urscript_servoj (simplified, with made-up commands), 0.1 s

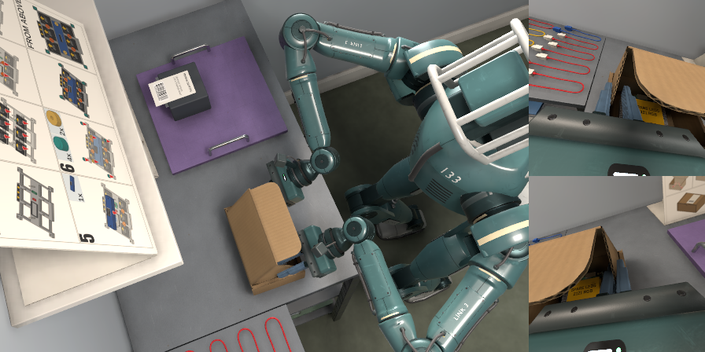R joints 106 30 -117 123 -154 78 111, 531 -89 932, 89 2 -45, 2 -100 -1, 2. L joints 82 35 -92 125 -163 91 93, 518 99 933, 90 3 -44, 4 -100 1, 19. Torso joints 297. Base. Camera 594 409 2301, -7 -37 -93, -95 30 -4
right: servoj([1.8586, 0.5262, -2.0448, 2.1424, -2.6860, 1.3540, 1.9319])
right: rq_move(249)
left: servoj([1.4353, 0.6180, -1.6033, 2.1860, -2.8381, 1.5901, 1.6203])
left: rq_move(212)
set_torso([0.297])
set_base([0.000, 0.000, 0.0000])

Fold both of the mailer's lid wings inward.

right: servoj([1.8549, 0.5210, -2.0468, 2.1374, -2.6843, 1.3567, 1.9324])
right: rq_move(255)
left: servoj([1.5173, 0.7560, -1.5426, 2.3379, -2.6452, 1.5363, 1.5179])
left: rq_move(200)
set_torso([0.298])
set_base([0.000, 0.000, 0.0001])
